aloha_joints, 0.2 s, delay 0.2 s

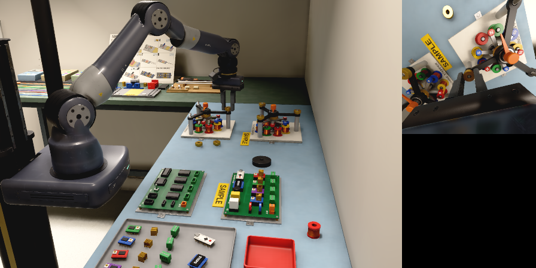R joints -47 56 51 0 73 153, 469 439 96, 1 0 -100, -96 28 0, 24. Torso joints 512. Base. Camera 570 -952 540, -14 92 -37, 99 14 -3
[-0.821, 0.976, 0.887, -0.003, 1.274, 2.678, 0.22, 0.512, 0.000, 0.000, 0.000]

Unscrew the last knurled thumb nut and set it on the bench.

[-0.820, 0.976, 0.887, -0.001, 1.274, 1.909, 0.00, 0.512, 0.000, 0.000, 0.000]
